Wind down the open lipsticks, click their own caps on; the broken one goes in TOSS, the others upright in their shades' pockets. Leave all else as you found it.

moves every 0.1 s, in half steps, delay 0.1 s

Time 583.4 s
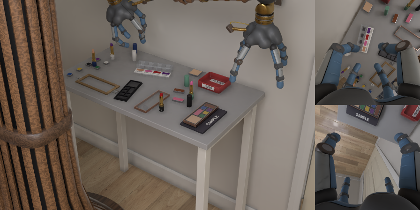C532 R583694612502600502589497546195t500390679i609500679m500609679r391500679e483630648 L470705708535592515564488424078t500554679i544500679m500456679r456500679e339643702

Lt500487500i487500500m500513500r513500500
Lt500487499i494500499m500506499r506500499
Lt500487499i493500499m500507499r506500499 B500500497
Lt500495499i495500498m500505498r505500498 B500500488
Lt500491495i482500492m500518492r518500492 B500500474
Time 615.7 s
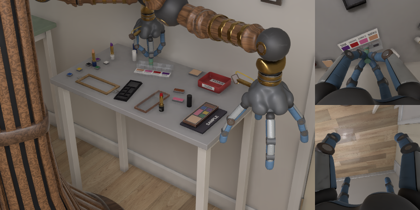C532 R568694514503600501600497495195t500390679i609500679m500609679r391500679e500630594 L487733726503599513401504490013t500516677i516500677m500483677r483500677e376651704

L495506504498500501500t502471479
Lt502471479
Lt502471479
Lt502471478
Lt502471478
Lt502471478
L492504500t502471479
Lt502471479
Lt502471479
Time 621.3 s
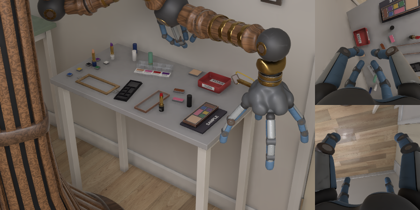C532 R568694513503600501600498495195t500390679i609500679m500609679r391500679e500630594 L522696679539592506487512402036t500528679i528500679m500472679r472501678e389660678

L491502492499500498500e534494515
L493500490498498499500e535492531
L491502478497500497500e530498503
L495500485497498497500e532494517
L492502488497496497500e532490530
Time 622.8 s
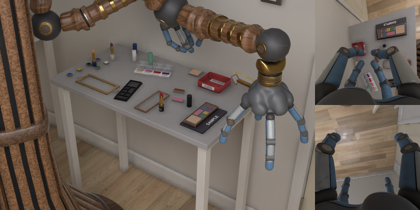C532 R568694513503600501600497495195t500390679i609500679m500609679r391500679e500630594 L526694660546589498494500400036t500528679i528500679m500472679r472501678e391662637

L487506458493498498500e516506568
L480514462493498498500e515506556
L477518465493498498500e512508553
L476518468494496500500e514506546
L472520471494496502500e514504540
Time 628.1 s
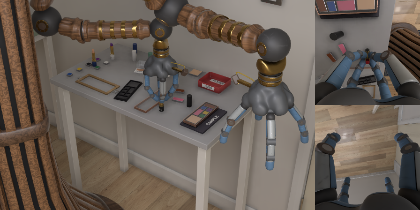C532 R568694513503600501600498495195t500390679i609500679m500609679r391500679e500630594 L498737640500600500509500400011t500515680i515500679m500484680r484500680e390663650

Lt500493495i488500493m500513492r511500493
Lt500488492i481500488m500520487r518500488
L496506499t500486491i480500487m500521487r520500487
L496510499500506500500
L496508501500540500500
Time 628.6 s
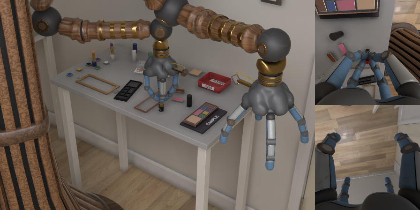C532 R568694513503600501600498495195t500390679i609500679m500609679r391500679e500630594 L498737640500600500509500400008t500513678i513500678m501485679r485500678e390663650

L498508501498576501500
L498508499498592501500
L498508499500596500500
L496508499500596500500
L496508501498596501500
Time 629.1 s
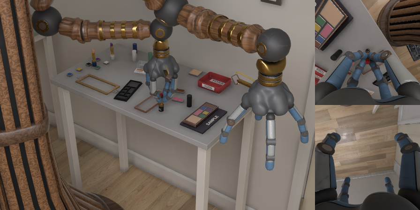C532 R568694513503600501600498495195t500390679i609500679m500609679r391500679e500630594 L498737640499600500440500420008t500513678i513500678m500486678r485500678e390663650

L496508501498594501500
L498508499500594500500
L498508499500596500500
L496508501500596500500
L496508501500596500500
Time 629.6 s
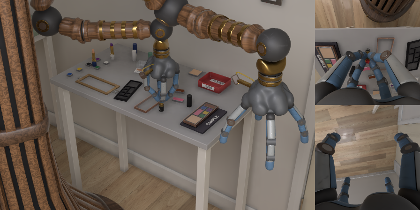C532 R568694513503600501600498495195t500390679i609500679m500609679r391500679e500630594 L498737640499600500400499497008t500513678i513500678m500486678r485500678e390663650

L498508499500596500500
L498508499500596500500
L496508501498594501500
L496508501498594501500
L498508499500596500500
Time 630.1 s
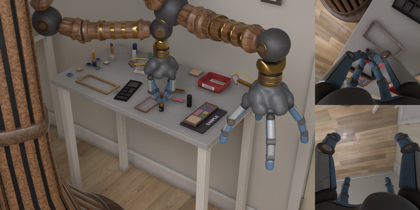C532 R568694513503600501600498495195t500390679i609500679m500609679r391500679e500630594 L498737640499600500435499576008t500513678i513500678m501486678r485500678e390663650

L498508499500596500500
L496508499500596500500
L496508499499596498500
L498508499499596498500
L498508499500594500500m499520488r519499489
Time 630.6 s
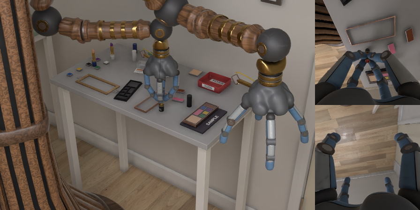C532 R568694513503600501600498495195t500390679i609500679m500609679r391500679e500630594 L498737640500600501519499598008t500513678i513500678m501486678r485500678e390663650

L496508499500594500500
L496508499498590501500t500491495i486500492m499516491r514499492
L496506499500556500500t500497498i495500497m500506497r505500497
L496504499500520500500t500501500i501500500m500499500r499500500
L496502499t500501500i501500500r499500500
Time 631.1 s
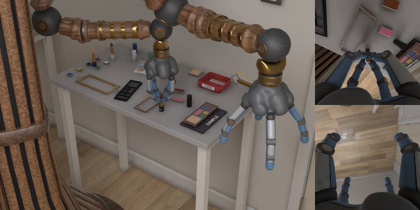C532 R568694513503600501600498495195t500390679i609500679m500609679r391500679e500630594 L498737640499600501577500564010t500514678i514500678m501485679r485500678e390663650

L498500499499494498500t500501500i501500500m500498500r498500500
L498500499499460498500t500502500i502500500m500498500
L496502499500426500500t500502499i502500499m500498499r498500499
L496502501500410500500
L496502501502406499500t500502500i502500500m500498500r499500500
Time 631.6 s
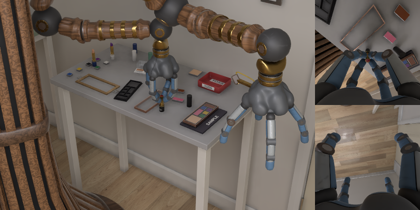C532 R568694513503600501600498495195t500390679i609500679m500609679r391500679e500630594 L498737640500600500548500588015t500517678i517500678m501482678r482500678e390663650

L496502499502406499500i502500501r499500501
L498502499500406500500i502500501
L498502501500406500500t500501501
L496502501500406500500
L496502499500408500500
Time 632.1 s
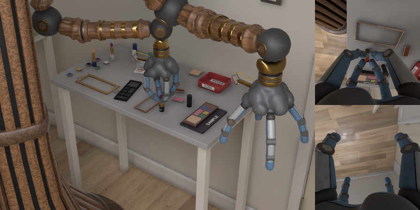C532 R568694513503600501600498495195t500390679i609500679m500609679r391500679e500630594 L498737640499600501461499592019t500519679i519500679m501481678r480500679e390663650

L498502499500408500500
L498504501500406500500
L496504501502406499500
L496502499502408499500
L496502499499408498500
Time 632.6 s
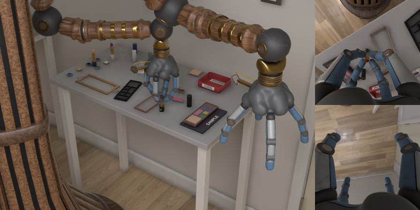C532 R568694513503600501600498495195t500390679i609500679m500609679r391500679e500630594 L498737640499600501404499528019t500520679i519500679m501481678r480500679e390663650

L496502501499406498500
L496502501500406500500m499500500
L498502501500406500500
L498502499500406500500t500499500
L496502499500408500500t500495500i495500500m500504500r504500500
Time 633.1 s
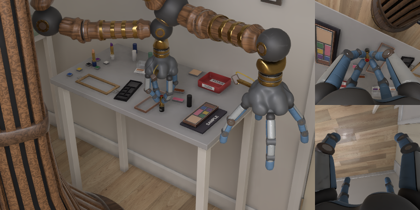C532 R568694513503600501600498495195t500390679i609500679m500609679r391500679e500630594 L498737640499600500419499442019t500520679i519500679m500481678r480500679e390663650

L496502499502408499500t500495500
L496502501501406498500t500495500i495500500m500504500r505500500
L496502501499406498500t500494500i495500500m500505500r505500500
L496502501500414500500t500497498i496500498m500503498r503500498
L498504499500446500500t500492495i488500493m500511493r511500493
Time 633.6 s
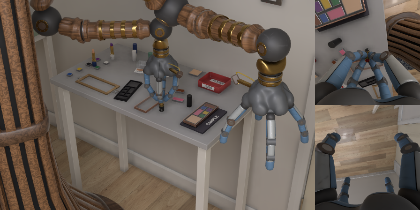C532 R568694513503600501600498495195t500390679i609500679m500609679r391500679e500630594 L498737640500600500493500400011t500514680i515500680m500484680r484500680e390663650

L498506499t500488491i481500487m500519488r518500488
L496508499t500486491i479500486m501520487r520500487
L496508499500508500500i480500487m501520488r519500488
L496508501500540500500i481500488
L496508501500576500500m501519489
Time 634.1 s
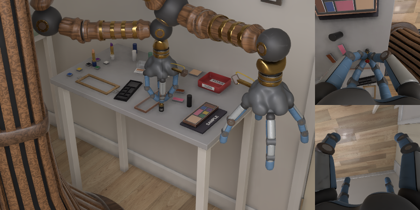C532 R568694513503600501600497495195t500390679i609500679m500609679r391500679e500630594 L498737640499600500504500400008t500513678i513500678m499485678r486500678e390663650

L498508501500592500500
L498508501500596500500
L496508501500596500500
L496508499498596501500
L496508499498596501500
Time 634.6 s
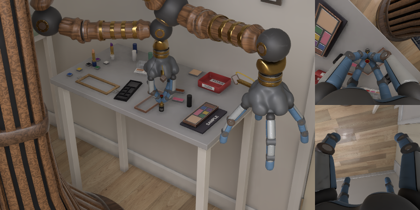C532 R568694513503600501600498495195t500390679i609500679m500609679r391500679e500630594 L498737640499600500427500432008t500513678i513500678m499485678r486500678e390663650

L498508501500596500500
L498508501500596500500
L496508499500596500500i481501488r518498489
L496508499500596500500
L498508501500596500500
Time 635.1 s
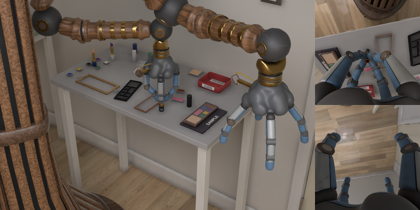C532 R568694513503600501600498495195t500390679i609500679m500609679r391500679e500630594 L498737640499600500401499514008t500513678i513500678m499485678r486500678e390663650

L498508501500596500500
L496508499500596500500
L496508499500596500500
L498508499498596501500
L498508499498596501500
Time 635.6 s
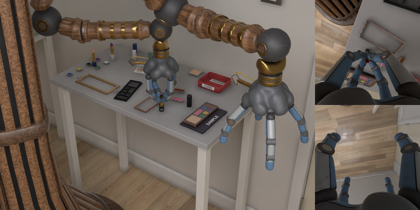C532 R568694513503600501600498495195t500390679i609500679m500609679r391500679e500630594 L498737640499600501449499586008t500513678i513500678m499485678r486500678e390663650

L496508499500596500500
L496508499500596500500
L496508499500596500500
L496508499500596500500
L496508499500598500500
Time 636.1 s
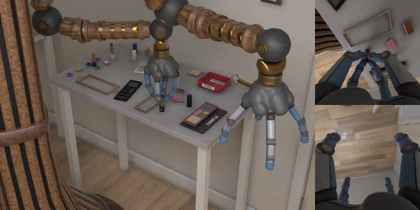C532 R568694513503600501600498495195t500390679i609500679m500609679r391500679e500630594 L498737640500600501535500594008t500513678i513500678m499485678r486500678e390663650

L496508499500590500500
L494508500500556500500
L494508500500522500500t500488493m502519488
hold
hold
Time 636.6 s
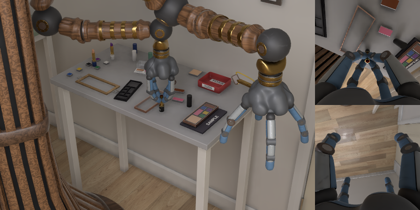C532 R568694513503600501600498495195t500390679i609500679m500609679r391500679e500630594 L498737640500600501577500563008t500513678i513500678m499485678r486500678e390663650

L496506499t500491495i485501492m502515492r514498492
Lt500497498i495500497m501505497r505499497
L496504499t500501500i501500500m500499500r499500500
Lt500501500m500499500r499500500
L496502501t500502500i501500500m500498500r498500500
L496500501i502500500m500498500r498500500
L496488499t500506500i506500500m500494500r494500500
L498474499499498498500t500503500i503500500m500497500r498500500
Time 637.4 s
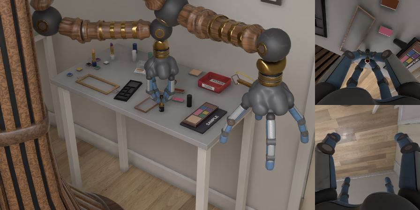C532 R568694513503600501600498495195t500390679i609500679m500609679r391500679e500630594 L498737640500600501577500563014t500516679i516500679m499482678r483500678e390663650

L503470503498488494500t500508500i508500500m500493500r493500500
L508472506498474488500t500508500i508500500m501493500r493500500
L515478508494458481500m501494501r493500501
L521480513493448477500
L526482515489442478500
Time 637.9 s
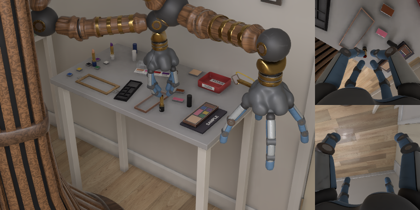C532 R568694513503600501600498495195t500390679i609500679m500609679r391500679e500630594 L501729641509600499564495577033t500527678i526500678m500474678r474500678e386663649

L529484514487438479500
L534488515483436480500i501500500
L534490515482436481500
L534494515481438485500
L531498514481446487500
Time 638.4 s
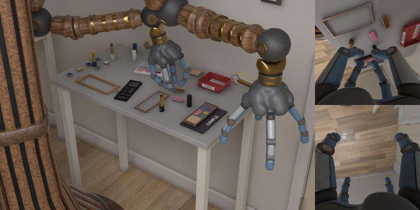C532 R568694513503600501600498495195t500390679i609500679m500609679r391500679e500630594 L511725645528596497509500600035t500527679i527500678m500473679r472500679e381663648

L524506511487462491500
L512512507492480494500
L505510503497492497500
hold
hold
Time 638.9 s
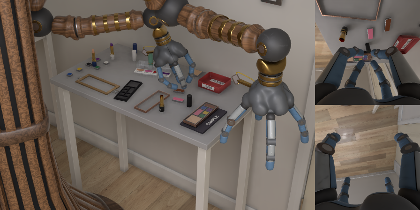C532 R568694513503600501600498495195t500390679i609500679m500609679r391500679e500630594 L518726647536593497478511597035t500527679i528500678m500473679r472500679e383663648

hold
L504510501t500499500i498500500m500503499r503500499
L515520500501500498500t500496498i494500497m500507497r507500497
L525536501501500496500t500499499i499500499m500502499r502500499
L532550501500500494500t500501501i501500501m500498501r498500501
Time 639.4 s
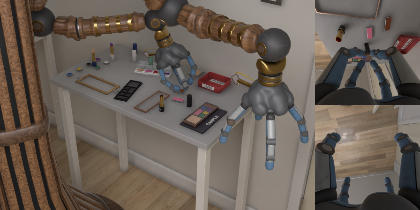C532 R568694513503600501600498495195t500390679i609500679m500609679r391500679e500630594 L521730647537593498478511597028t500525677i524500677m500477677r477500677e386663649

L523556501500500494500
L508554500t500500501i500500501m500500501r500500501
L500542500499500496500t500495500i496500500m500504500r504500500
L496526499i495500500r505500500
L494512500t500495500i495500500m500505500r505500500
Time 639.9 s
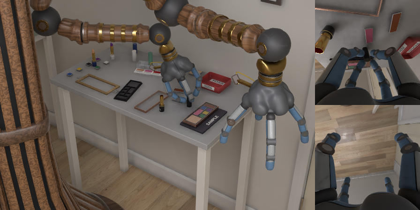C532 R568694513503600501600498495195t500390679i609500679m500609679r391500679e500630594 L525741648540592497478512597028t500524679i525500679m500476679r476500679e388663650

Lt500495500i495500500m500504500r505500500
L498502501t500495500i495500500m500505500r505500500
Lt500495500i495500500m500505500r505500500
Lt500495500i500500499m500500499r500500499
Lt500489494i483500491m500516491r518500490
